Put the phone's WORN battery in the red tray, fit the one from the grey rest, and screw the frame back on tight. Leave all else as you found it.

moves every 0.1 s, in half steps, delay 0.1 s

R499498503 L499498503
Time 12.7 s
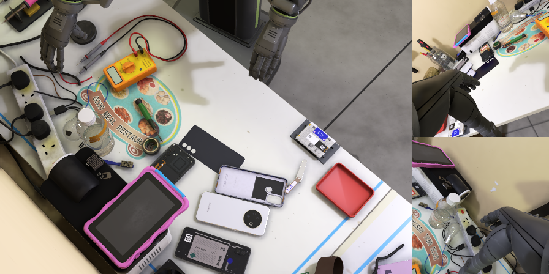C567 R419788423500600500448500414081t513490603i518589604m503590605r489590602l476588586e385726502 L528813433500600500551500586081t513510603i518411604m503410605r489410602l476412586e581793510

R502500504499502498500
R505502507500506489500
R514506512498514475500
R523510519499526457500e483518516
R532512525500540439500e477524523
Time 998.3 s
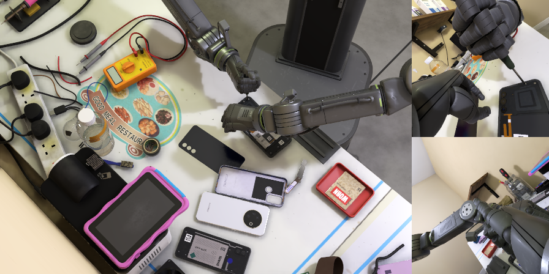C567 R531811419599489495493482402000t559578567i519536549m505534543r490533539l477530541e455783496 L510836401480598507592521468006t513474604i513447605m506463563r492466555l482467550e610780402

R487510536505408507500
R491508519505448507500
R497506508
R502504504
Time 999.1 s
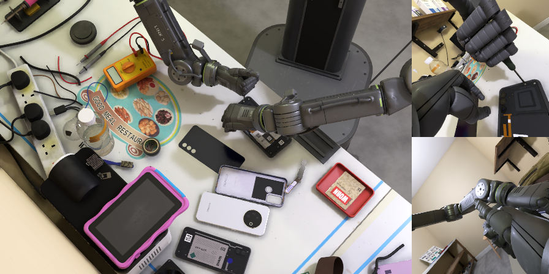C567 R529813425593492535534485407000t559578567i519536549m505534543r490533539l477530541e455778483 L510836401480598507592521468006t513474604i513447605m506463563r492466555l482467550e610780402

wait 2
R500502500
R500504500
R500506500
R501506497500508500500
R502504495500520500500
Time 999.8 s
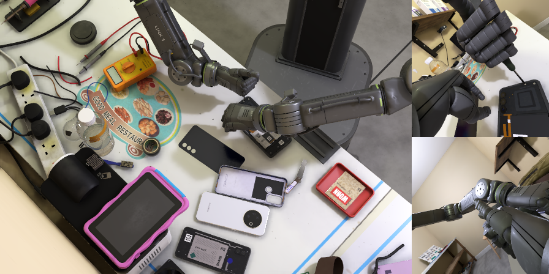C567 R529814425594493534533484407000t559578567i519536549m505534544r490533539l477530541e455778483 L510836401480598507592521468006t513474604i513447605m506463563r492466555l482467550e610780402

R505504491501532497500
R506504489501540497500
R505504487501544497500
R505504485501546497500
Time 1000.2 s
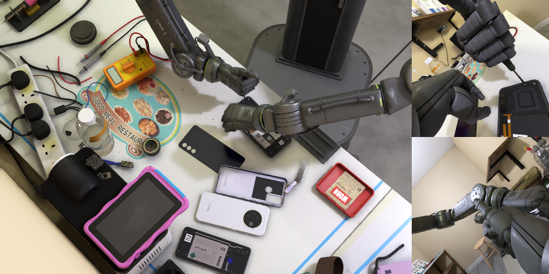C567 R530814422599493514513484402000t559578567i519536549m505534544r490533539l477530541e454780490 L510836401480598507592521468006t513474604i513447605m506463563r492466555l482467550e610780402

R505504485501546497500
R503504486501548497500
R501504487499548498500
R500504485499548498500e525538548
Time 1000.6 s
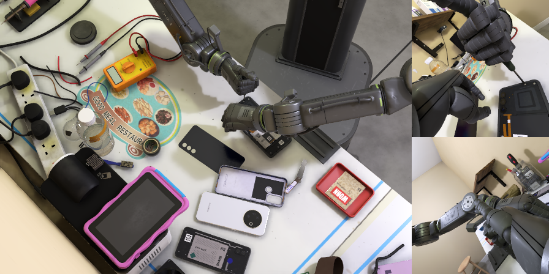C567 R530814419599493487486484402000t559578567i519536549m505534543r490533539l477530541e456784499 L510836401480598507592521468006t513474604i513447605m506463563r492466555l482467550e610780402

R500504485499548498500
R500504485501548497500
R498504486501550497500
R496504486501550497500
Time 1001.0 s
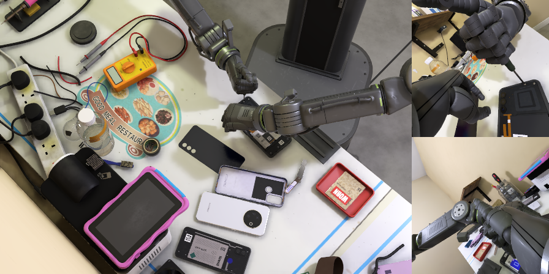C567 R530814415591493460459484410000t559578567i519536549m505534543r490533539l477530541e462792508 L510836401480598507592521468006t513474604i513447605m506463563r492466555l482467550e610780402

R494502485499554498500
R494502485499556498500
R491502484499562498500
R488504486499564498500e615566547
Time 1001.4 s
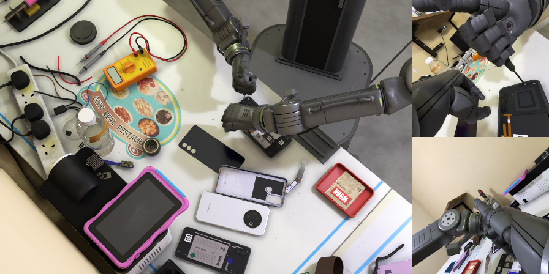C567 R528814411574492433433484428000t559578567i519536549m505534543r490533539l477530541e476803518 L510836401480598507592521468006t513474604i513447605m506463563r492466555l482467550e610780402

R486504486501566497500e619558535
R486504486501566497500
R485504489501566497500
R483504490502566499500
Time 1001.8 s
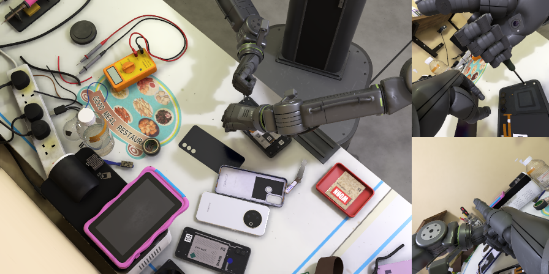C567 R524814408544492410411484458000t559578567i519536549m505534543r490533539l477530541e496812523 L510836401480598507592521468006t513474604i513447605m506463563r492466555l482467550e610780402

R482504493499566498500
R481504495499566498500e601526471
R480504498499566498500e584520456
R480504498499566498500e579516450
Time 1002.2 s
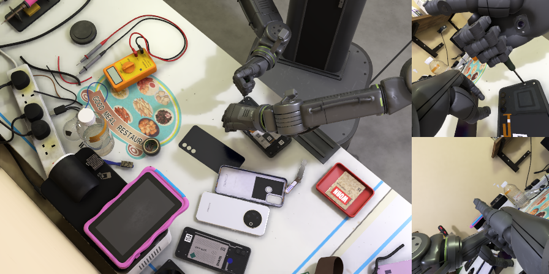C567 R519814406507492401401484494000t559578567i519536549m505534544r490533539l477530541e513817519 L510836401480598507592521468006t513474604i513447605m506463563r492466555l482467550e610780402

R480504500499562498500
R483504501499556498500
R486504504499548498500
R489502505499538498500e539502458
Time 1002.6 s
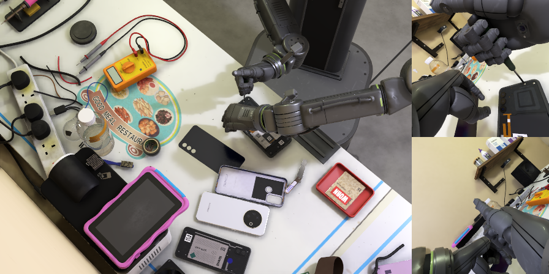C567 R515814406474493404405484527000t559578567i519536549m505534544r490533539l477530541e526818511 L510836401480598507592521468006t513474604i513447605m506463563r492466555l482467550e610780402

R493498503499524498500e517502469
R496494502
R498490501
R501488502498502501500
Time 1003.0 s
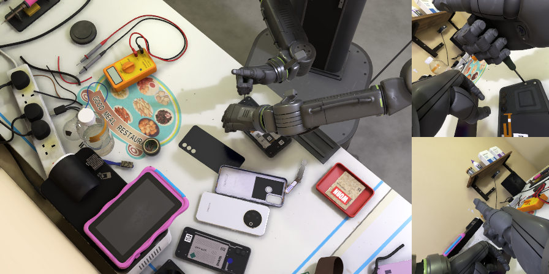C567 R514813406464493407408484536000t559578567i519536549m505534543r490533539l477530541e528818508 L510836401480598507592521468006t513474604i513447605m506463563r492466555l482467550e610780402

R501490502
hold
hold
hold
R513496501500458500500
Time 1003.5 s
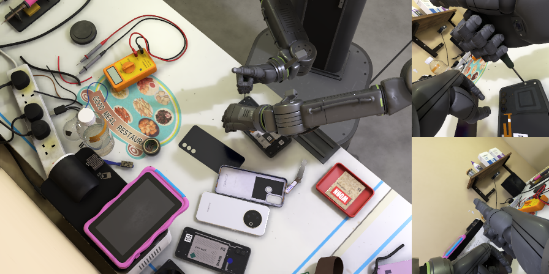C567 R514812406464492407408484537000t559578567i519536549m505534543r490533539l477530541e528818507 L510836401480598507592521468006t513474604i513447605m506463563r492466555l482467550e610780402

R529496501500416500500
R539496510500384500500e326476582
R542498517499372498500e293454561
R541498526500368500500e278430528
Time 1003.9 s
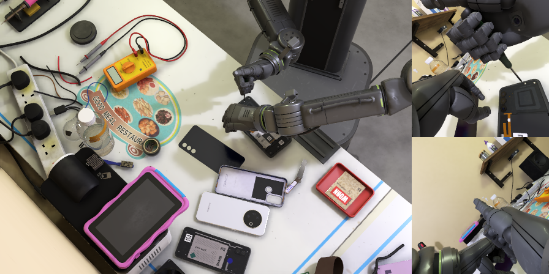C567 R520811406510492401402484492000t559578567i519536549m505534543r490533539l477530541e504815519 L510836401480598507592521468006t513474604i513447605m506463563r492466555l482467550e610780402

R541500531500368500500e278406489
R534502535501368502500e283380443
R523504540503370501500e304360400
R510506544503370503500
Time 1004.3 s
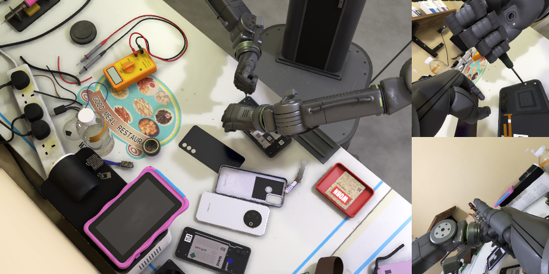C567 R529810411576489436435483426000t559578567i519536549m505534543r490533539l477530541e468798512 L510836401480598507592521468006t513474604i513447605m506463563r492466555l482467550e610780402

R498506546504370505500
R488508548502370506500
R485510547503374507500
R487510536505408507500
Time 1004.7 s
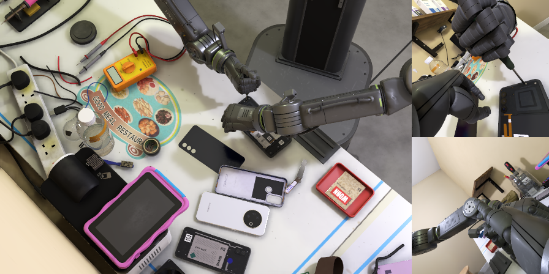C567 R530811421599490504502482402000t559578567i519536549m505534543r490533539l477530541e454779490 L510836401480598507592521468006t513474604i513447605m506463563r492466555l482467550e610780402

R493508520505448507500
R498506510
hold
R501504502
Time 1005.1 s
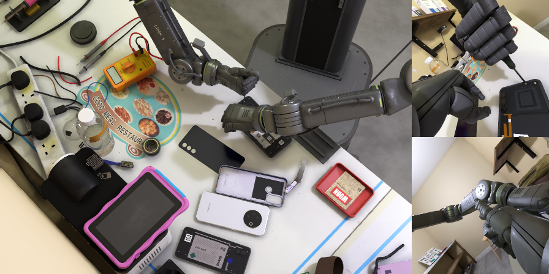C567 R529813425594492534533485407000t559578567i519536549m505534543r490533539l477530541e454777483 L510836401480598507592521468006t513474604i513447605m506463563r492466555l482467550e610780402

hold
hold
R503500501
hold
hold
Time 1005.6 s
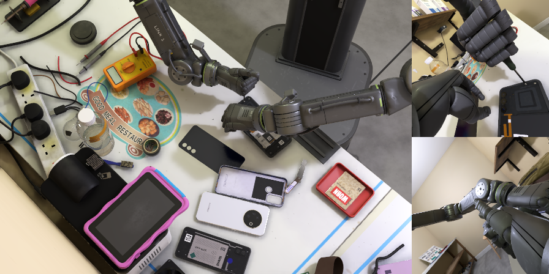C567 R529813425593492535534485407000t559578567i519536549m505534543r490533539l477530541e454777483 L510836401480598507592521468006t513474604i513447605m506463563r492466555l482467550e610780402

R503496501
R503494501
R503492501
hold
R503494501
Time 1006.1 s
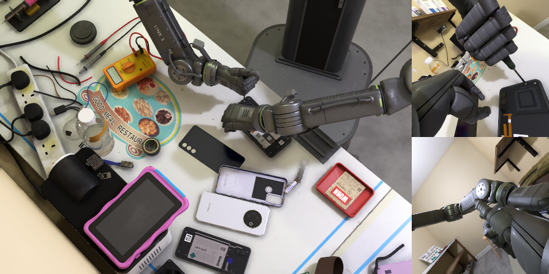C567 R529813425593492535534485407000t559578567i519536549m505534543r490533539l477530541e454776483 L510836401480598507592521468006t513474604i513447605m506463563r492466555l482467550e610780402

hold
R502500499
hold
R503504501
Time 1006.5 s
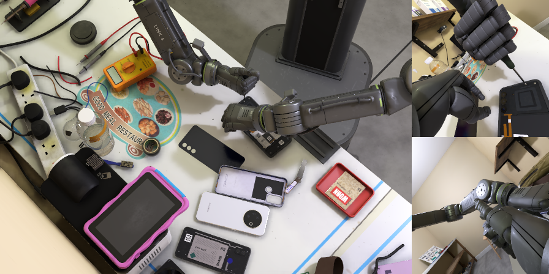C567 R529813425593492535534485407000t559578567i519536549m505534543r490533539l477530541e454777483 L510836401480598507592521468006t513474604i513447605m506463563r492466555l482467550e610780402

R503504501
R503504501
R503504501
hold
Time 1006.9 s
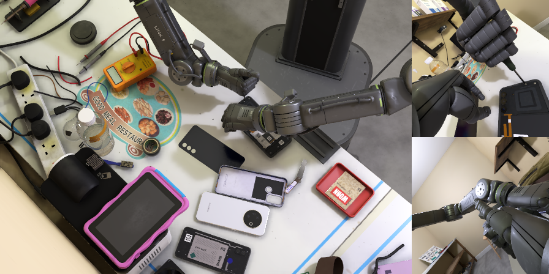C567 R529813425593492535534485407000t559578567i519536549m505534543r490533539l477530541e454777482 L510836401480598507592521468006t513474604i513447605m506463563r492466555l482467550e610780402

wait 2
R500502500
R500504500
R501504497500508500500
R503504497500518500500
R505504491499532498500
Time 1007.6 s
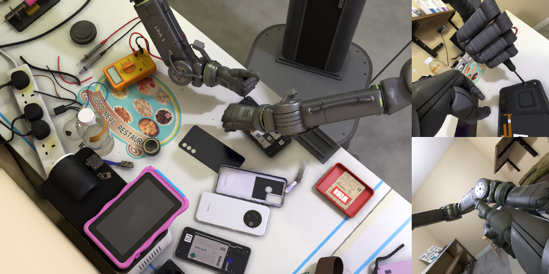C567 R529814424594493533531484406000t559578567i519536549m505534544r490533539l477530541e454777484 L510836401480598507592521468006t513474604i513447605m506463563r492466555l482467550e610780402

R506504489499540498500
R505504487499544498500
R505504485501546497500
R505504485501546497500
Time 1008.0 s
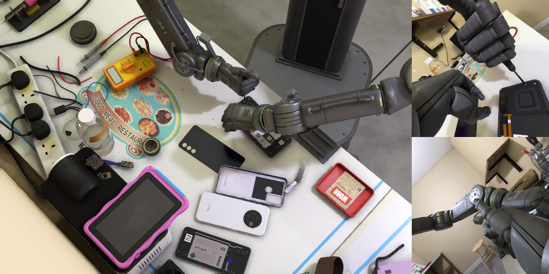C567 R530814422599493511510484402000t559578567i519536549m505534544r490533539l477530541e454780491 L510836401480598507592521468006t513474604i513447605m506463563r492466555l482467550e610780402

R503504486501548497500
R501504487501548497500
R501504487499548498500
R501504487499546498500
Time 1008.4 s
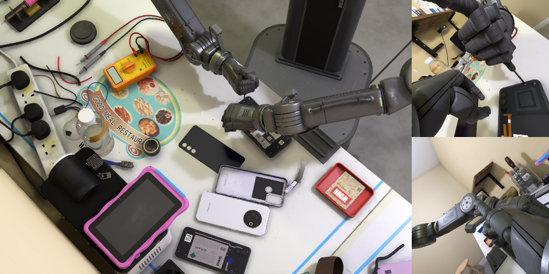C567 R530814418598493483482484403000t559578567i519536549m505534544r490533539l477530541e457786501 L510836401480598507592521468006t513474604i513447605m506463563r492466555l482467550e610780402

R498504486501548497500
R498504486501550497500e546552552
R496504484501552497500e557556554
R496502484499554498500e571562555
